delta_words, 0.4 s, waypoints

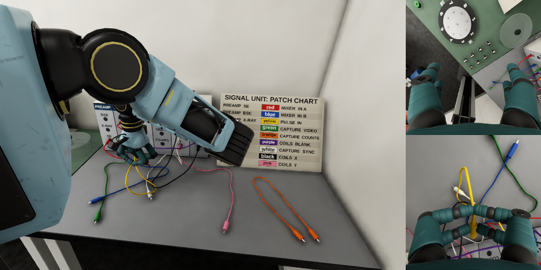R -201 412 540, 0 100 -2, -90 1 43, 0, tips 19 -5 107, 19 5 107, -19 11 107, -19 -11 107. L -661 158 548, 0 100 0, 69 0 73, 112, tips 19 66 131, 19 -66 131, -19 -66 131, -19 66 131. Base. Camera 520, 1 48 88, 100 -3 0

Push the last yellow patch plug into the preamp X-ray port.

R left 148 up 23 away 57 ccw 22t500509493i500486488m500485488r500515488 L near 1 tipaway 0 B500500500
